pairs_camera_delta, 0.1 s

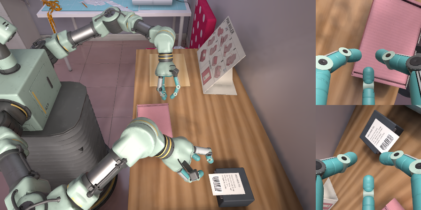R 130 174 589, 73 42 55, -69 52 51, 37, tips 0 -27 147, 23 13 146, -23 13 146. L 40 -40 864, 5 95 31, -62 28 -74, 24, tips 0 20 146, 17 -10 146, -17 -10 147. Base. Camera 1586, 1 -66 -75

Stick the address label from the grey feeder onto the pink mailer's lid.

R: position x=-7 y=-1 z=-6 rotation rx=+0.1 ry=+0.4 rz=-0.2 grip=+1 thumb thumb_x=+0 thumb_y=+0 thumb_z=+0 index index_x=+0 index_y=+0 index_z=+0 middle middle_x=+0 middle_y=+0 middle_z=+0 | L: position x=-6 y=-2 z=-5 rotation rx=+0.1 ry=+0.4 rz=-0.2 grip=+1 thumb thumb_x=+0 thumb_y=-1 thumb_z=+0 index index_x=+0 index_y=+0 index_z=+0 middle middle_x=+0 middle_y=+0 middle_z=+0 | base forward=+1 left=+0 turn_left=+0.0
